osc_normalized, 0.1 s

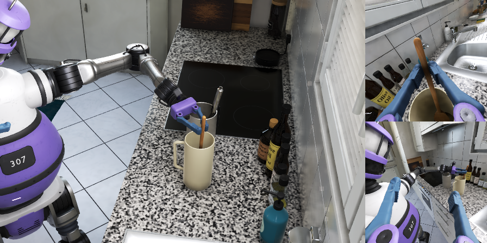R 347 -73 474, -31 95 -7, 88 26 -41, 100. L 522 503 280, 99 -4 -16, -5 -99 -9, 11. Camera 1406 -266 1181, -63 49 -60, 60 80 3

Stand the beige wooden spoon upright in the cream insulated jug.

[0.000, 0.000, 0.000, 0.000, 0.000, 0.000, -1.00, 0.007, -0.004, -0.058, 0.000, 0.000, 0.000, 0.89]
